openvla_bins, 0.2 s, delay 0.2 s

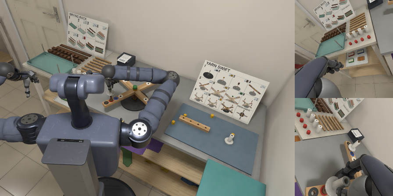R -219 -60 1186, -7 72 69, -3 -70 72, 13, tips 15 33 124, 24 62 125, 6 60 125, -10 43 56, -22 42 51. L -631 -55 1102, -7 72 69, -1 69 -72, 96, tips 15 12 123, 21 -106 124, 4 -106 125, -13 -107 122, -28 -104 102. Base. Camera 1009, 7 -72 -69

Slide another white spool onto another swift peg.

127 135 134 128 128 128 0 128 128 128 128 128 128 128 128 128 128 128 128 128 128 128 128 128 128 128 128 128 255 128 128 128 128 128 128 128 128 128 128 128 128 128 128 128 128 128 128
